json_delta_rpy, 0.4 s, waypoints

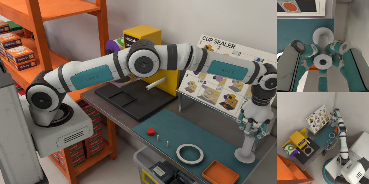R 668 -447 984, 10 1 -99, -72 -69 -8, 28, tips 0 -21 146, 21 -7 146, 13 17 146, -13 18 146, -20 -7 146. Base. Camera -109 -769 1619, 50 68 -53, 81 -59 0

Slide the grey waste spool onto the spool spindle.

{"arm": {"position": {"x": 0.5, "y": 0.5, "z": 9.9}, "rotation": {"roll": 0.1, "pitch": 0.0, "yaw": 0.1}, "grip": 0.08, "thumb": {"thumb_x": 0.0, "thumb_y": 16.3, "thumb_z": -8.5}, "index": {"index_x": -23.9, "index_y": 6.9, "index_z": -14.0}, "middle": {"middle_x": -14.5, "middle_y": -19.4, "middle_z": -13.5}, "ring": {"ring_x": 14.3, "ring_y": -20.3, "ring_z": -14.4}, "little": {"little_x": 23.3, "little_y": 8.4, "little_z": -14.5}}}
